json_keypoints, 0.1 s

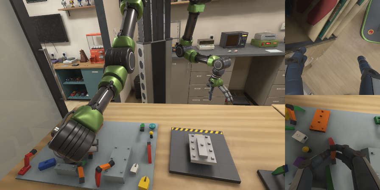R 409 -607 898, -53 32 -78, 42 90 9, 5, tips 0 -11 144, 12 12 146, -12 12 146. L 330 220 798, 42 0 -91, -91 0 -42, 126, tips 0 75 145, 12 -74 147, -12 -74 147. Base. Camera 841 -559 1312, -80 35 -48, 44 89 -8
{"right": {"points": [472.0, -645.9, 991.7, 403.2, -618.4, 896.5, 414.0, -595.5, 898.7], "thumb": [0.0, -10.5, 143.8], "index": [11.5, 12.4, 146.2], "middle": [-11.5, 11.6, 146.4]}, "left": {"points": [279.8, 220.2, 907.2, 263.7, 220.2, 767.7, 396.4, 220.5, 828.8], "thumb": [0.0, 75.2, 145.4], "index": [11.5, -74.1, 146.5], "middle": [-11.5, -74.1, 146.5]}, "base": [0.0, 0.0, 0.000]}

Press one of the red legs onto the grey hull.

{"right": {"points": [472.3, -646.0, 1004.3, 404.6, -616.0, 909.3, 413.1, -598.0, 911.0], "thumb": [0.0, 20.2, 124.0], "index": [11.5, -14.2, 132.7], "middle": [-11.5, -16.1, 131.8]}, "left": {"points": [279.9, 220.3, 907.3, 263.7, 220.1, 767.7, 396.4, 220.4, 828.9]}, "base": [-0.1, -0.1, 0.000]}
